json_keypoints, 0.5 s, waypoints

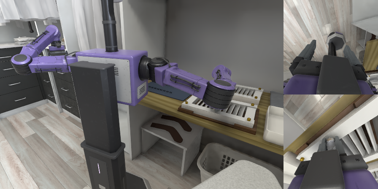R 293 -523 75, 0 0 -100, 64 77 0, 29. L 147 535 289, 0 0 -100, 77 -64 0, 94. Base. Camera -625 -489 528, 82 40 -40, 43 -90 -2
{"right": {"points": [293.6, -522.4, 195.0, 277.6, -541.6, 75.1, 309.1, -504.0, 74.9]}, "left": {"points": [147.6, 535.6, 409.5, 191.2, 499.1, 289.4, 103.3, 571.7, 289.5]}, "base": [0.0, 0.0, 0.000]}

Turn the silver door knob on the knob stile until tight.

{"right": {"points": [294.7, -522.3, 194.8, 284.8, -519.0, 74.8, 303.8, -526.0, 74.8]}, "left": {"points": [147.4, 535.6, 409.6, 191.1, 499.2, 289.5, 103.1, 571.7, 289.7]}, "base": [0.1, 0.0, 0.000]}
